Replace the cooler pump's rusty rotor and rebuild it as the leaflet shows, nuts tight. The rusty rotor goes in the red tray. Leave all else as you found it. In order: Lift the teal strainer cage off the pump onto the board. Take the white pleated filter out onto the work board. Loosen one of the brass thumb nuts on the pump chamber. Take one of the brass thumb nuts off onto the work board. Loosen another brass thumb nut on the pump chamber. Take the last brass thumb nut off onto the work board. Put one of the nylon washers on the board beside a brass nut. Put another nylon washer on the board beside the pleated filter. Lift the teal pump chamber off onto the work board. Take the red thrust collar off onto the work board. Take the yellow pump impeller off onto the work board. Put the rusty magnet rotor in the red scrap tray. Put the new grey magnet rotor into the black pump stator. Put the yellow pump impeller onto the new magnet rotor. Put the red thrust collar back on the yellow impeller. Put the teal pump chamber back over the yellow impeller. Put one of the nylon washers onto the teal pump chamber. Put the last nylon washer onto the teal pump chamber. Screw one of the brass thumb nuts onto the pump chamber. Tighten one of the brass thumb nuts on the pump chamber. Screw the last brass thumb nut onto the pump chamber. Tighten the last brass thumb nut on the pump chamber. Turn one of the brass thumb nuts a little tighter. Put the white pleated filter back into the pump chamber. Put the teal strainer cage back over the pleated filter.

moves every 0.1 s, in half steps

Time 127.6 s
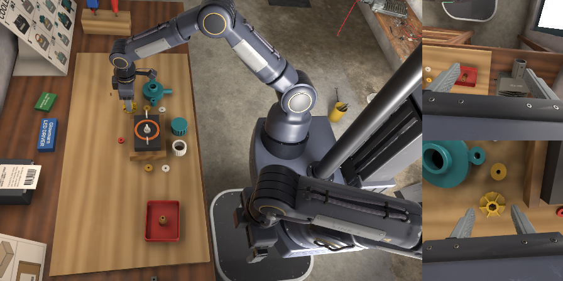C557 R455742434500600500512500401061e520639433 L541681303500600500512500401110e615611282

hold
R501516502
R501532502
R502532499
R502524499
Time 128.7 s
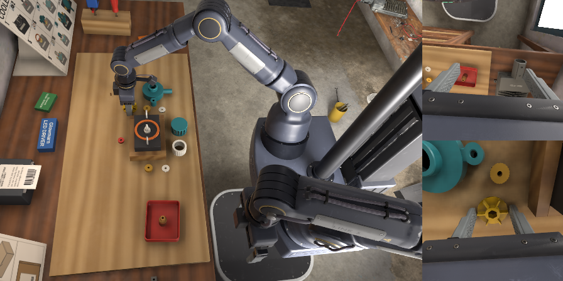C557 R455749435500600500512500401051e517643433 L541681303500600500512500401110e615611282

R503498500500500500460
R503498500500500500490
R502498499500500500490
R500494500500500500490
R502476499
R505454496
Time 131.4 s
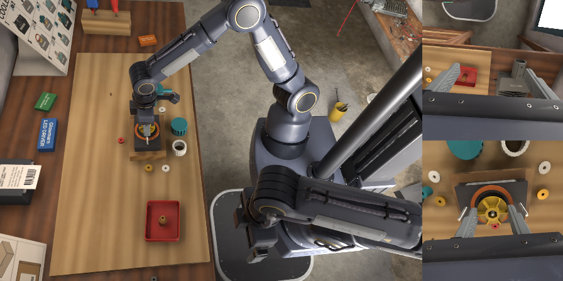C557 R474729401500600500514500401050e533622420 L541681303500600500512500401110e615611282

R503504500
R501502502
hold
R498500501
R500500500
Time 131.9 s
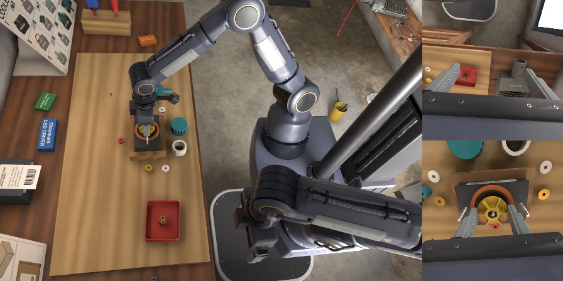C557 R474730402500600500514500401050e532622420 L541681303500600500512500401110e615611282

R502500499
R503500497
R504500499
R506502500
R504504502
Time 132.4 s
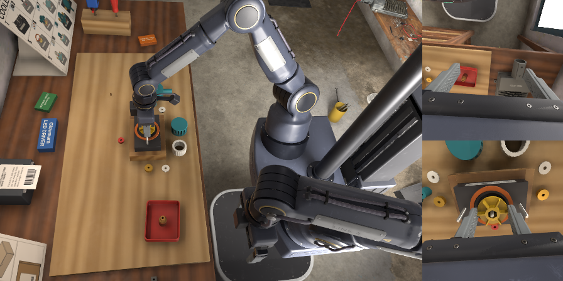C557 R474730401500600500514500401050e533622420 L541681303500600500512500401110e615611282

R501504502
hold
hold
hold
R500508500
R501516502500500500510
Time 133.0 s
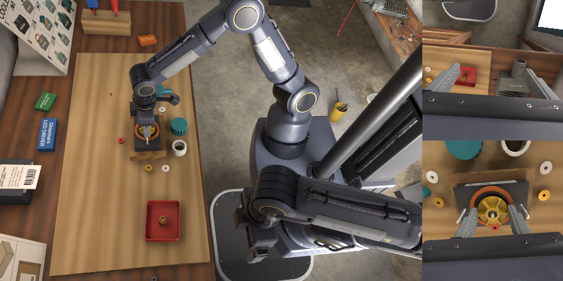C557 R474731401500600500514500401050e532623420 L541681303500600500512500401110e615611282

R501512502
hold
hold
hold
hold
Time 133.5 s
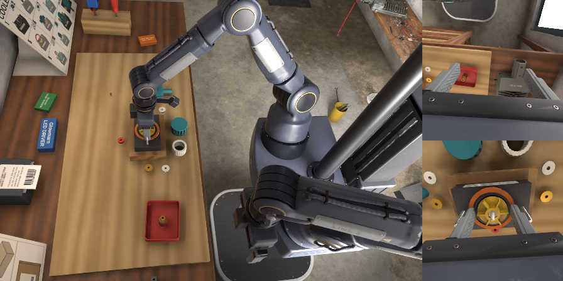C557 R474733401500600500514500401060e531624419 L541681303500600500512500401110e615611282

hold
hold
R503478500
R501454502
R500432500
R494428500500500500487
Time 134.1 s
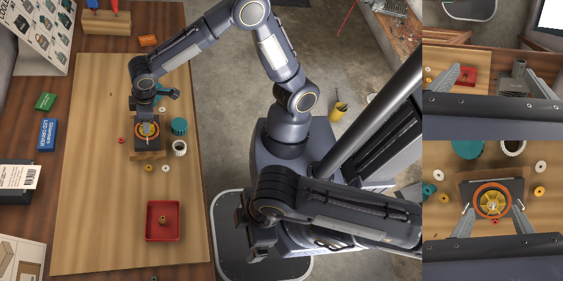C557 R473722401500600500514500401060e535620421 L541681303500600500512500401110e615611282

R466468494
R437518491500500500474
R427552491
R434562493500502500482
R447568493
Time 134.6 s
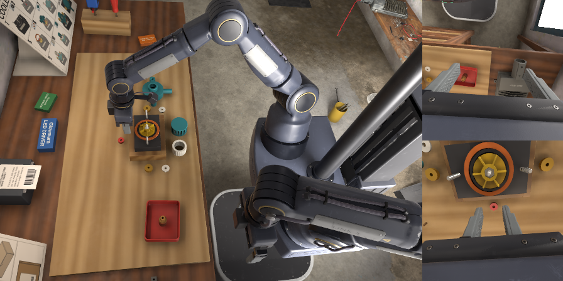C557 R459728400500600500513500401032e524630417 L540681303500600500512500401110e615611282

R456572495
R473564496
R489550499
R497526500
hold
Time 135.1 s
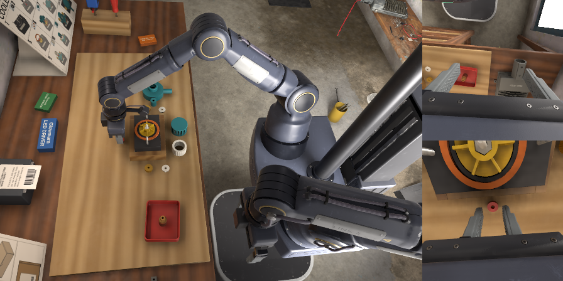C557 R452743399500600500513500401032e516641414 L541681303500600500512500401110e615611282

hold
hold
R500512500
R500524500
R501524502
R503518500
